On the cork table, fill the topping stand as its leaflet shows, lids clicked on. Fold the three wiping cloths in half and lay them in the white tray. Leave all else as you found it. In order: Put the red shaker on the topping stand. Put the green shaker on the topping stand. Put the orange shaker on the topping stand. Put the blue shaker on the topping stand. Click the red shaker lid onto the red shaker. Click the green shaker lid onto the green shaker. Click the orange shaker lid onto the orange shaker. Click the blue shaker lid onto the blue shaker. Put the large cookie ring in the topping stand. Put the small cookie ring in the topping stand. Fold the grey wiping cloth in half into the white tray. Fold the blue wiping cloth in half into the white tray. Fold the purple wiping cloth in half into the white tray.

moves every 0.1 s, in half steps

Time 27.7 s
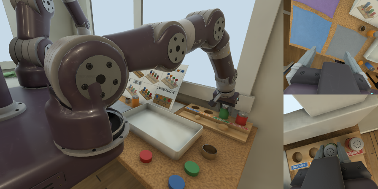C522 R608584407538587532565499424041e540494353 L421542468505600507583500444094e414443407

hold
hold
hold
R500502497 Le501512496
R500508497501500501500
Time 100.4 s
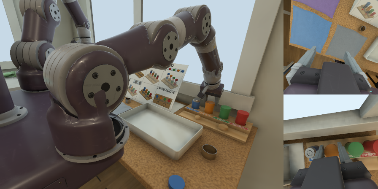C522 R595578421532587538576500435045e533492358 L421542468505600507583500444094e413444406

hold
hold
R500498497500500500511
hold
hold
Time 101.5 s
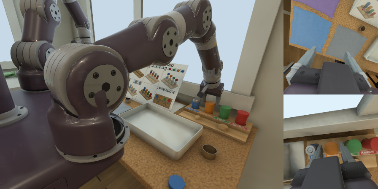C522 R593576418532587538576500435056e532486356 L421542468505600507583500444094e414444406

R447454434500492500500
R448470426500484500500
R451494420499476501500
R452508416499472501500
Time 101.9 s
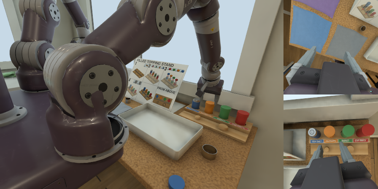C522 R582569404529586542583500444056e528471348 L421542468505600507583500444094e413444407

R449514413500470503500e492478446 Le503500500
R445514411500468503500
R442514411499466501500
R444514413499466501500
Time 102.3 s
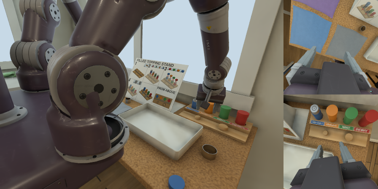C522 R572572387519586547593500463056e526467337 L421542468505600507583500444094e414444407

R444516413499466501500
R446516413499468501500
R446514413500468503500
R445514414500466503500
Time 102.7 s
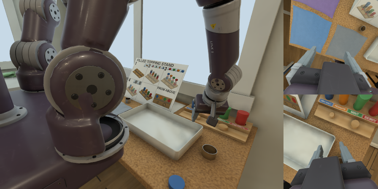C522 R561575370508586550599500485056e525466326 L421542468505600507583500444094e414444407

R444514413499466501500
R444514413499468501500
R445514414499468501500e506498455
R446514413500466503500e509500455
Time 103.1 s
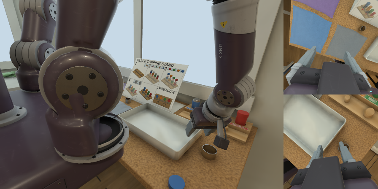C522 R550578352496587550600500509056e524465316 L421542468505600507583500444094e414444407

R446514413501466501500e509502452
R446514413500466500500e507504452
R445512414499468501500e508502453 Le500500500
R446512413499468501500
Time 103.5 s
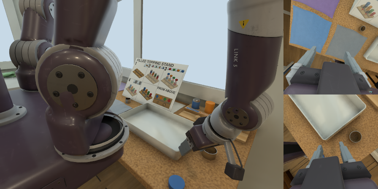C522 R539581335484586548595499532056e526466306 L421542468505600507583500444094e414444407

R446514413499468501500
R456512428499472501500
R466508447499478501500
R479504470
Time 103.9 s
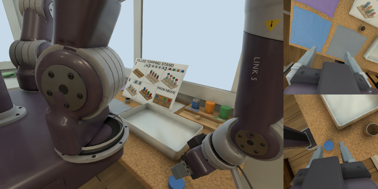C522 R530583320476586545587499549056e526467297 L421542468505600507583500444094e414444407

hold
hold
hold
R496510501
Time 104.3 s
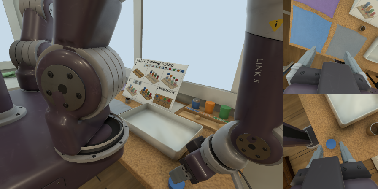C522 R529583319475586543586500550056e526467296 L421542468505600507583500444094e414444407

R493520504500498500500
R491532508
R490540513499500499500e504534510 Le500502500
R488544514e494540514 Le500504500
